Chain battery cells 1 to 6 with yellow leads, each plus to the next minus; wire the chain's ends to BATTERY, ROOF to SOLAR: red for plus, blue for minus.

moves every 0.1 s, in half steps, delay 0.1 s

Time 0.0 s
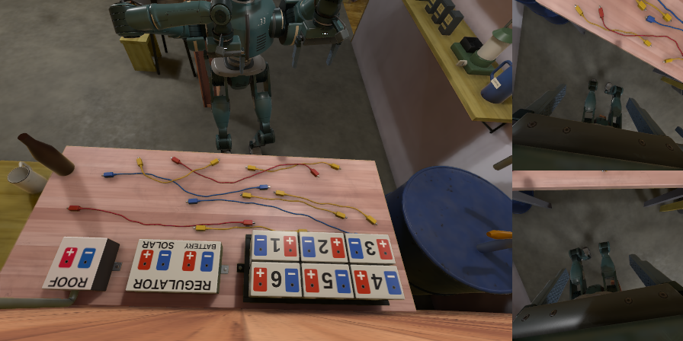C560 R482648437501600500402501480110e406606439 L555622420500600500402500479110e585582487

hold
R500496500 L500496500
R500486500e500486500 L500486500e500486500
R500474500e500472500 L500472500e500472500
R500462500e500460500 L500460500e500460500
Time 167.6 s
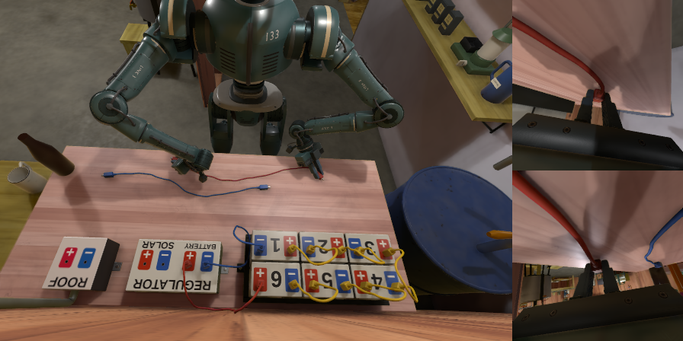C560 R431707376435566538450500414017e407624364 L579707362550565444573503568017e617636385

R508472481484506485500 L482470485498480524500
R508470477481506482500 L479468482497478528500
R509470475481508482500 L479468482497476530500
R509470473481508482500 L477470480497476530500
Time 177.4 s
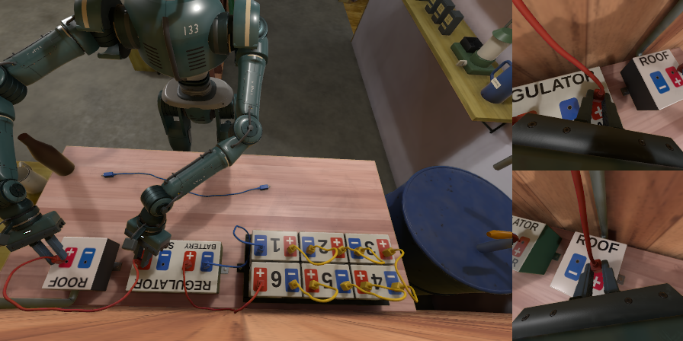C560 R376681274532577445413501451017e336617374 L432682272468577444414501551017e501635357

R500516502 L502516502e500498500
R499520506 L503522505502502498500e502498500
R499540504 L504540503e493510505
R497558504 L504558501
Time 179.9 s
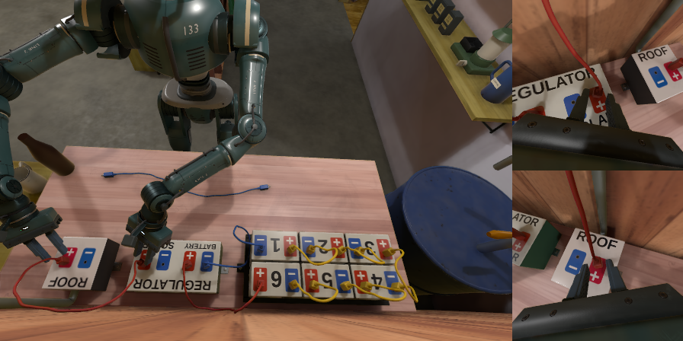C560 R375677277530580448414498448031e335613375 L433676275471580447415504553031e504632356

R490424521515482527500 L527416529517516475500
R493430527515480529500 L540432538517518473500
R495442540515480529500e502454498 L556454547517518473500
R496462554515480529500e497456506 L569478555517518473500
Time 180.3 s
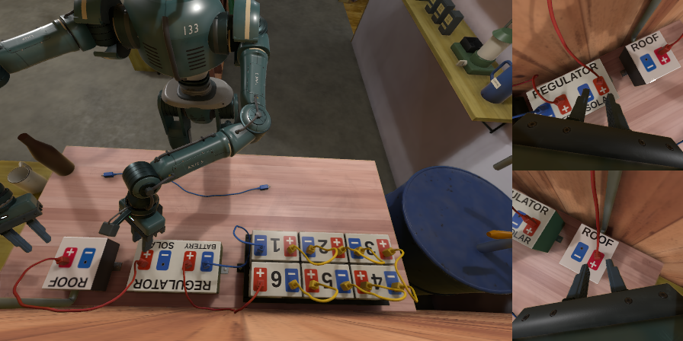C560 R372661281520589459424488437031e335603375 L439659282481589460423512563031e506619352

R496482566515480529500 L580498561518516471500
R499502575517480530500 L584514564518516471500
R498516577517480530500 L582524564517516473500
R498526577515480527500 L582532564519516473500
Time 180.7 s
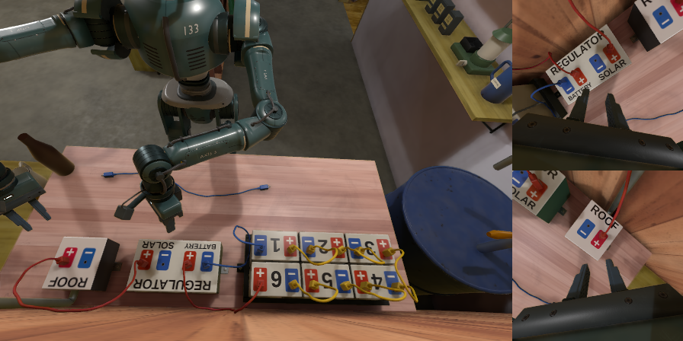C560 R371656295505596471438480424031e333596377 L455656294495596472435518574031e517616353

R498532577515478527500 L582536562520516471500
R499538575515478529500e495494507 L582538562518516471500
R499540573517480530500e502494498 L582542562518516471500
R499542573517480530500e503498496 L580542561517516473500e546500516
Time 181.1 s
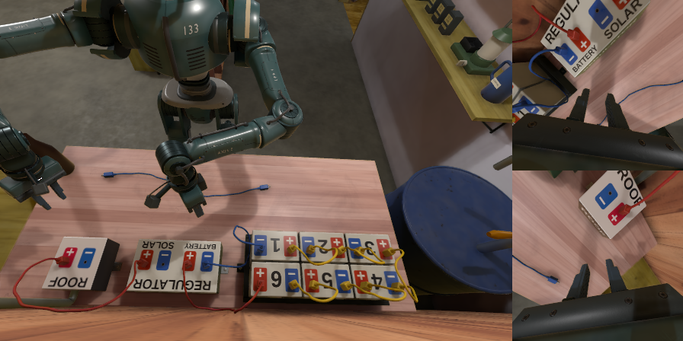C560 R371662311488597481455477414031e330596380 L472663308513598484448520583031e527618356

R499544571515480529500 L578544561517516473500e546486516
R499546571515480529500 L577544559517516473500e540484515
R497548571515480529500 L576546561519516473500e536482515
R498548569515480529500 L577546559519516473500e530486514
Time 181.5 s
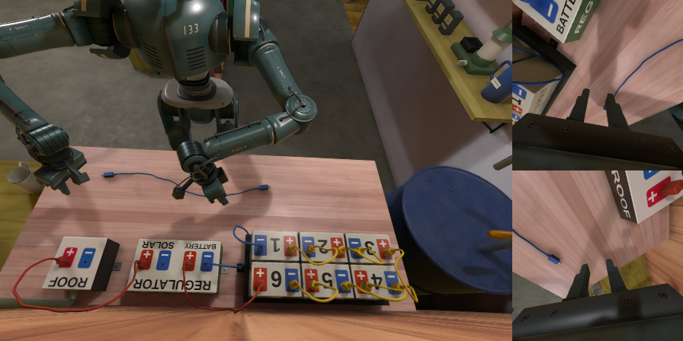C560 R370671327469594488474479406031e331596379 L489672321531595494462518591031e537616360

R498550567517480530500 L575548556517516473500e523486510
R498552565517480530500 L573550556517516473500e522496512
R499554563515480529500 L573552556517516473500e516510511
R499554561515480527500 L569556555517516473500e511510508
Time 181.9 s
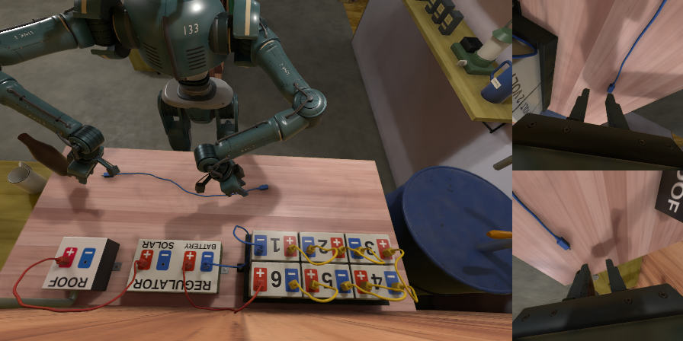C560 R369682341450586492492486401031e336599373 L505682333549587501477512597031e543614362

R497556558515480527500 L568558553515516472500e504504503
R497552548512482525500 L557552543515514476500
R499546536509488520500 L543546534511510482500
R500534522506492511500 L529534521506506489500
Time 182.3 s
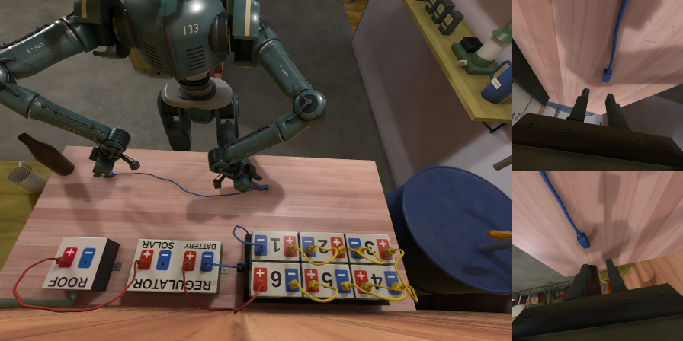C560 R369694353435576492509496400031e344607366 L519694344565576504490503599031e545616364

R500522512505496505500 L514522511503502494500
R499512504 L504510503
L500504500
R500500500500500500500
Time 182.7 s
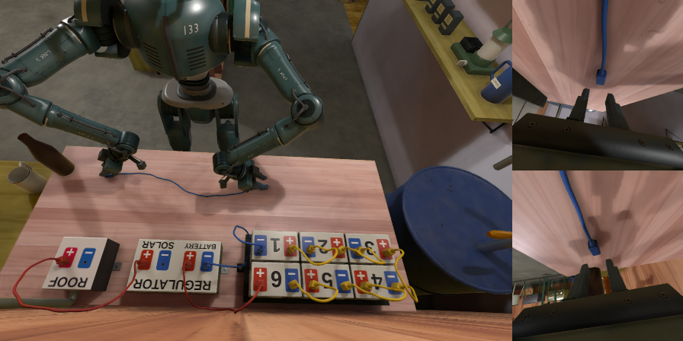C560 R369699356431572492512500401031e348611364 L523699347570572505493501600031e544619364

hold
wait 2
R500506500500498500500 L500506502500494500500
R500514500500496500500 L502514502500486500500
R500518500498496500500 L502518502502480500500
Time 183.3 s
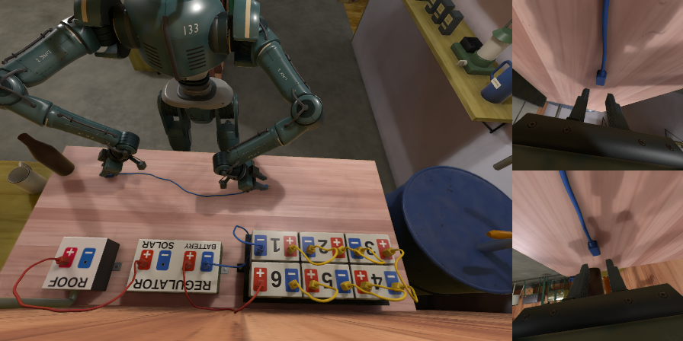C560 R369699356431572491513500401031e348612364 L523700347569572506491501600031e544620364

R498520500498496500500e495520505 L500518500500482500500
R498530500e494534509 L500528500500488500500
R498536500e501536506 L500538500
R500528500 L500530500
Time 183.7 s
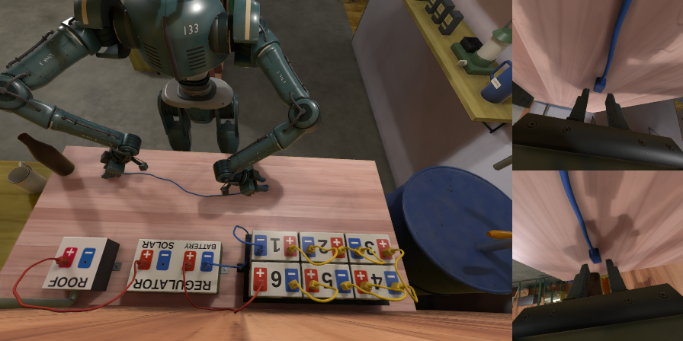C560 R369704356431572489515499401031e348616365 L523704348568572515479500598031e543623364

R502514500 L500516500
R500504500
hold
R498500500500500500469 L500500500500500500469
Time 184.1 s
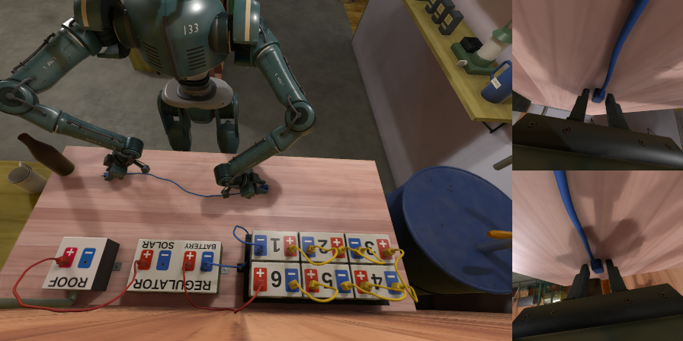C560 R369708356431572489515499401031e349619365 L523708348568572515479500598031e541625364

R500500500
hold
hold
hold
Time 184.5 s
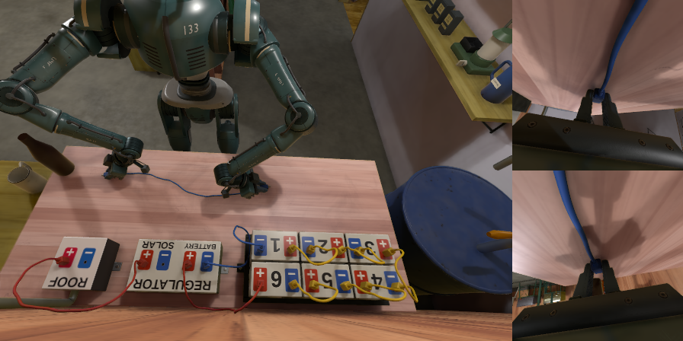C560 R369708356431572489515499401017e349619365 L523708348568572515479500598017e541625364

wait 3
R503494494498502498500 L495494495498500502500
R504486487497504493500 L486486489495496505500
R508474477492510488500 L474474477490492512500
R512466466487514481500 L464462465485490518500
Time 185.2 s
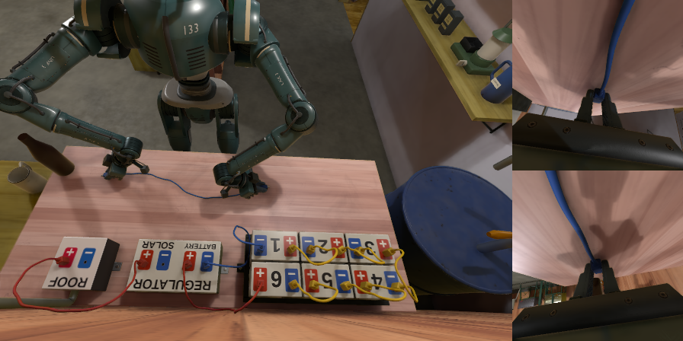C560 R369707355433573489514498401017e348618365 L522707347567573514478502597017e541625364

R515456454484518477500 L455452455482488521500
R514452446484520475500 L448450450479484525500
R515452440483522472500 L445448445479484527500e501470494
R513452437483522472500 L443450445479484527500e499472494
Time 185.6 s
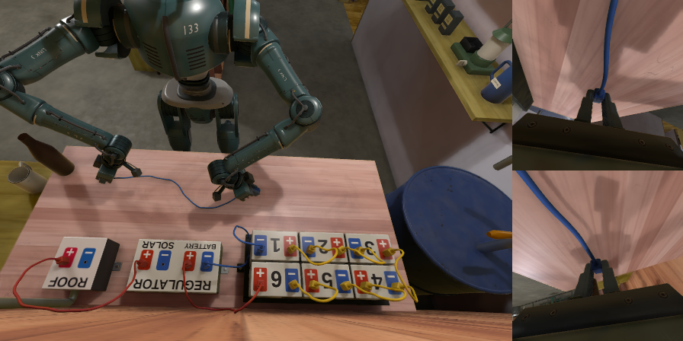C560 R372698346444582489500487401017e342612369 L513698338554584510468510594017e543620363

R511454437482522474500 L441452445477484526500e495476493
R510456437480522474500 L441452445477484524500
R510456435481522472500 L441452443477484524500
R510458435483520472500 L441454443479484527500
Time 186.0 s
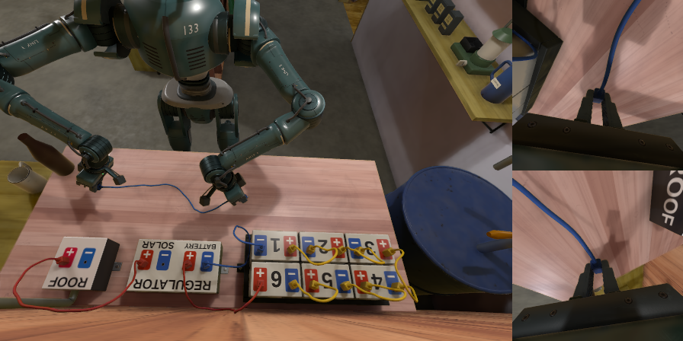C560 R375688333459590486480476405017e337606373 L500687326537593500454518587017e542614362

R510458435483520472500 L441456443479484527500
R510460435483520472500e490488510 L441458443477484526500
R510460433481520472500e495490505 L439458442477484526500
R512460433481520472500e500492500 L440458440477484526500
